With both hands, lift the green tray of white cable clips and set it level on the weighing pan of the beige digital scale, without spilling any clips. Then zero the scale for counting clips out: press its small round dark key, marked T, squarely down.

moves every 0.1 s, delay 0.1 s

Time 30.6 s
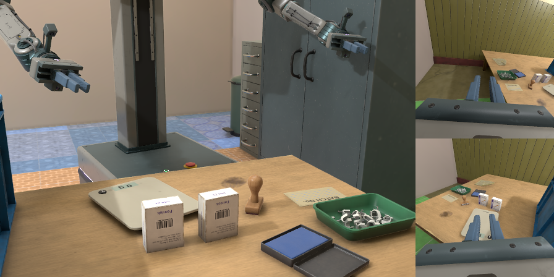C515 R431537491569527433434485426019e340489593 L612521573513512402401492486018e561481699

R552495469495523495500 L489492476485514495500
R556495468497522496500 L486495470487515494500
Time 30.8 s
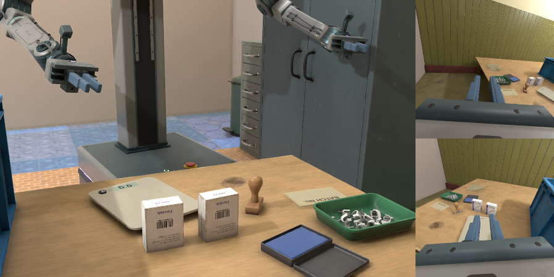C515 R439537486561522424425485436019e354499598 L611520570506503400400493494018e560485694

R559495468500520497500 L483497461490515493500
R561495469503517498500 L480499452493515492500
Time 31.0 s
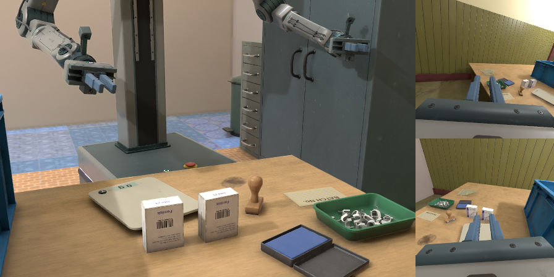C515 R449536480551520416417486446019e371507600 L608520564497496400400497503018e559491687

R562495471506514498500 L479500445497514491500
R563494472508512499500 L479501442500514491500
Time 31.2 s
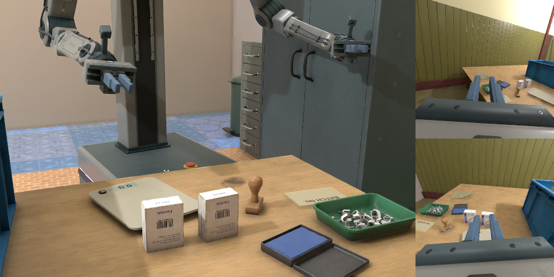C515 R459535475543522413412488454019e388511599 L605520555488493401401502511018e557497677

R563492472509510499500 L480501441502513491500
R563491472510508500500 L480500441504513491500
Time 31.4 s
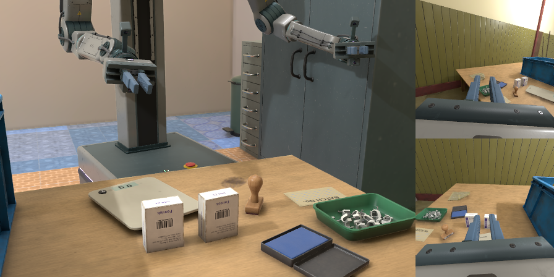C515 R472534469537527411409491460019e403514597 L601521543479495402403508521018e557500667

R562491470511505500500 L481499441506513491500
R560490468512504501500 L481498442508514490500
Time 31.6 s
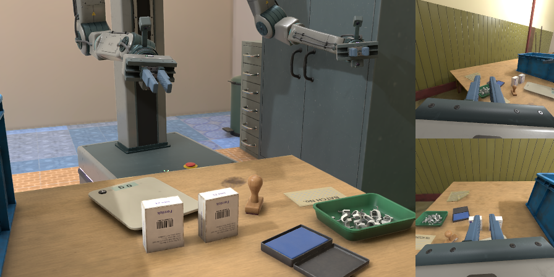C515 R480533465534531411408493462019e415514592 L598521536473498404404512526018e556503657

R558491464513503501500 L482498442509514490500
R556492461514502502500 L482499442510514490500
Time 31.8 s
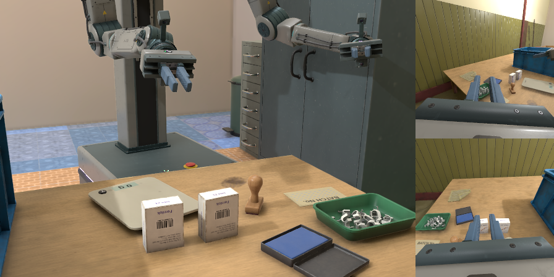C515 R490532460532538413407495464019e426513585 L595521526465504406408516535018e557504646

R554494458515501501500 L483499443511514490500
R553495456516500501500 L483500444512514489500
